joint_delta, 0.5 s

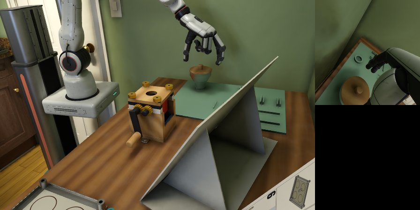R joints -7 4 103 -26 44 13, 658 57 151, -1 0 -100, 99 -15 -1, 123, tips 21 -6 177, 33 139 178, 9 138 178, -14 57 94, -30 55 85. Torso joints 409. Base. Camera 763 -973 463, -26 85 -46, 96 27 -6

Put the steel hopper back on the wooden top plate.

R495515543490436553500t500500500i500500500m500500500r500500500l500501500 B500500500
